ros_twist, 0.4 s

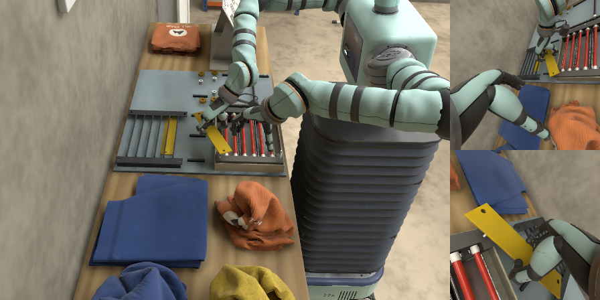R 489 106 93, 0 -1 -100, 91 42 0, 22, tips 14 15 91, 14 63 91, 5 38 53. L 393 333 261, 0 0 -100, -77 64 0, 81, tips 13 10 103, 18 -89 104, 3 -90 105. Base. Camera 500 1143 927, -4 -75 -66, -100 1 5

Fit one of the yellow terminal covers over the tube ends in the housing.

right_twist: {linear: {x: -0.074, y: 0.034, z: 0.007}, angular: {x: 0.01, y: 0.01, z: 0.71}}
right_gripper: {position: 0.007}
right_thumb: {thumb_x: 0.000, thumb_y: 0.000, thumb_z: 0.000}
right_index: {index_x: 0.000, index_y: 0.000, index_z: 0.000}
right_middle: {middle_x: 0.000, middle_y: 0.000, middle_z: 0.000}
left_twist: {linear: {x: 0.000, y: 0.000, z: 0.000}, angular: {x: 0.00, y: 0.00, z: 0.00}}
left_gripper: {position: 0.081}
left_thumb: {thumb_x: 0.000, thumb_y: 0.000, thumb_z: 0.000}
left_index: {index_x: 0.000, index_y: 0.000, index_z: 0.000}
left_middle: {middle_x: 0.000, middle_y: 0.000, middle_z: 0.000}
cmd_vel: {linear: {x: 0.000, y: 0.000}, angular: {z: 0.000}}
